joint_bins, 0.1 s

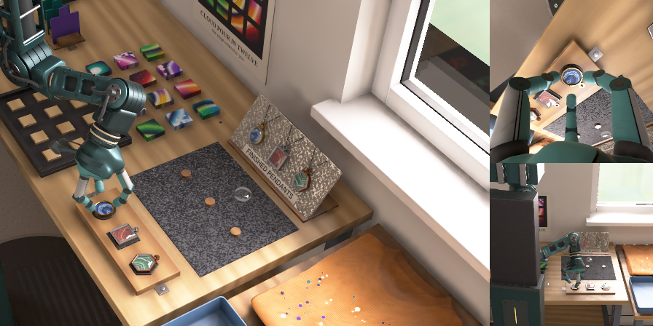R joints 60 -7 113 -41 -108 -94, 144 -244 55, 1 0 -100, 93 38 1, 43, tips 0 -30 152, 26 15 152, -26 15 153. Torso joints 759. Base. Camera -185 -1383 1300, 36 62 -69, 90 -44 7

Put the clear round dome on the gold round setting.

128 128 128 128 128 128 78 128 127 128 129 128 128 127 128 128 128 128 128 128
